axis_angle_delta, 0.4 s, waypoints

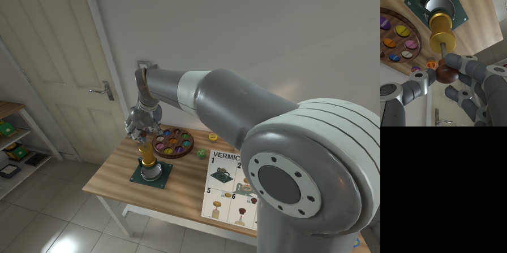R 490 441 294, 23 36 -90, -71 69 10, 35, tips 0 -24 175, 30 10 174, 0 35 179, -30 14 174. Base. Camera 25 170 723, 77 12 -62, 15 -99 0

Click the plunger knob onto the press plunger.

position: 0.0 0.0 -1.4; rotation: -0.99 -0.14 0.00 0.5; gripper: 1.9; thumb: 0.0 1.6 -0.6; index: 0.0 0.1 0.0; middle: 0.0 -3.1 -1.0; ring: 0.0 0.0 0.0
base: 0.0 0.0 0.0
